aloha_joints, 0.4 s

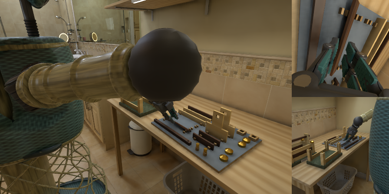R joints 114 53 55 134 -124 -58 -13, 638 -157 68, 50 14 -85, 82 23 52, 19. Torso joints 574. Base. Camera 283 -859 491, 27 89 -36, 95 -30 -3
[1.989, 0.918, 0.953, 2.346, -2.158, -1.005, -0.222, 0.17, 0.574, 0.000, 0.000, 0.000]

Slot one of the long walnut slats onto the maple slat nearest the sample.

[1.973, 0.906, 0.948, 2.333, -2.187, -1.000, -0.209, 0.17, 0.574, 0.000, 0.000, 0.000]
